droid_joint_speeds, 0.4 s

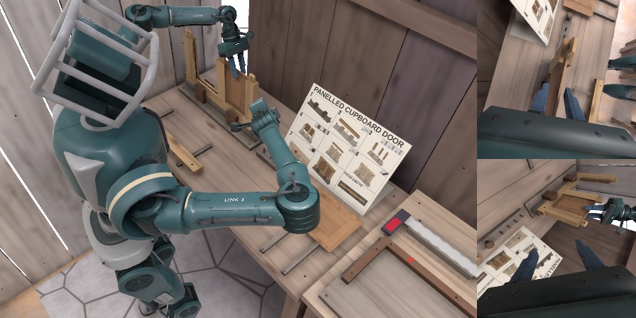R joints 104 37 -105 114 -111 29 -84, 487 23 346, 43 69 -58, -15 69 71, 73. L joints 105 49 -113 65 -51 77 -67, 560 316 289, 2 -43 -90, -97 -23 9, 30. Torso joints 486. Base. Camera -18 -730 1170, 32 57 -75, 88 -48 1

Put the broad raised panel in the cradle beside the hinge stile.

[0.00, 0.00, 0.00, 0.00, 0.00, 0.00, 0.00, 0.34, 0.02, 0.00, 0.01, 0.00, 0.00, 0.02, 0.01, 0.68, 0.000, 0.000, 0.000, 0.000]
